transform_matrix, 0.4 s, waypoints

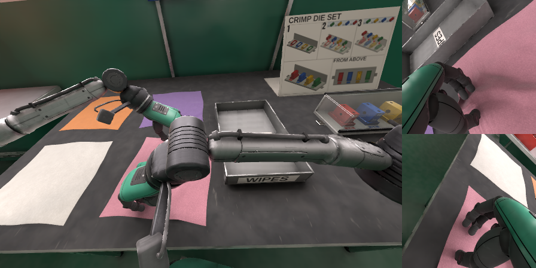R 295 167 16, 0 1 -100, -10 99 1, 34, tips 15 20 125, 24 73 125, 6 66 126, -10 40 66, -22 39 60. L 487 185 15, 0 0 -100, -10 99 0, 27, tips 16 -31 123, 24 -75 125, 6 -69 124, -10 -40 65, -21 -39 59. Base. Head 12 28. Camera 224 19 340, 67 18 -71, 20 -98 -7
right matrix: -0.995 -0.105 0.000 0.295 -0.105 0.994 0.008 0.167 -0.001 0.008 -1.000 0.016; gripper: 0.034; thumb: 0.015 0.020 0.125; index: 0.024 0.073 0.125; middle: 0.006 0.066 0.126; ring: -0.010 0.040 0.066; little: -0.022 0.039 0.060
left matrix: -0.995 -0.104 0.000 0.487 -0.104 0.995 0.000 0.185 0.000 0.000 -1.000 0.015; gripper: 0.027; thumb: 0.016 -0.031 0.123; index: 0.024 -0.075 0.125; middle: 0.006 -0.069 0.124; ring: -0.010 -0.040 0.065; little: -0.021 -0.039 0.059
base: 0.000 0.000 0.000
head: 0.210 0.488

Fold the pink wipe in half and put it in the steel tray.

right matrix: -0.994 -0.105 -0.003 0.296 -0.105 0.994 0.001 0.166 0.003 0.001 -1.000 0.011; gripper: 0.000; thumb: 0.019 0.062 0.108; index: 0.021 0.051 0.119; middle: 0.005 0.045 0.116; ring: -0.010 0.040 0.063; little: -0.021 0.039 0.057
left matrix: -0.995 -0.104 -0.004 0.487 -0.104 0.995 0.006 0.187 0.003 0.007 -1.000 0.011; gripper: 0.000; thumb: 0.019 -0.061 0.111; index: 0.021 -0.052 0.120; middle: 0.005 -0.050 0.118; ring: -0.010 -0.040 0.061; little: -0.020 -0.040 0.055
